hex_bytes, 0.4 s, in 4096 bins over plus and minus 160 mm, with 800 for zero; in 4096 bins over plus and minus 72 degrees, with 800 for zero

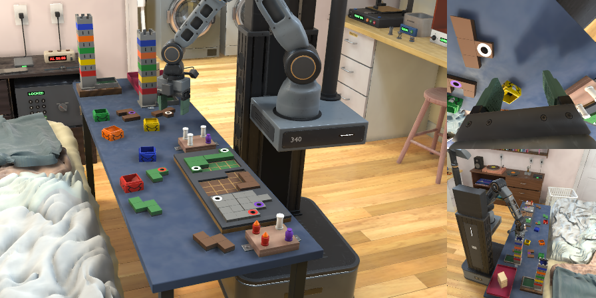R -143 645 1708, 0 100 -1, 89 0 -45, 72. Base. Camera 707, 1 42 91, 100 -3 0

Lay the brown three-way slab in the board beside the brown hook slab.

9F64F28E580B8049E73BB800800800
